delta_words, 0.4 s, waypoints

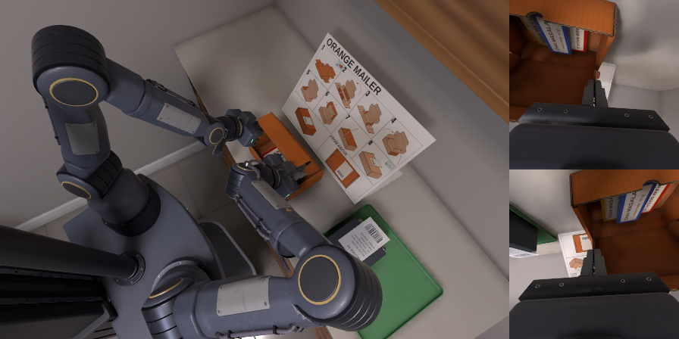R 82 731 308, 65 67 37, -46 -5 89, 2. L -18 731 463, 60 67 44, -61 4 79, 2. Base. Camera 865, -6 91 40, 100 6 0

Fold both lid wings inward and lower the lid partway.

R left 12 down 21 near 7 tipaway 7 cw 1 tipright 10 close 2 L left 10 down 20 near 7 tipaway 6 tipright 10 close 2 B500500500
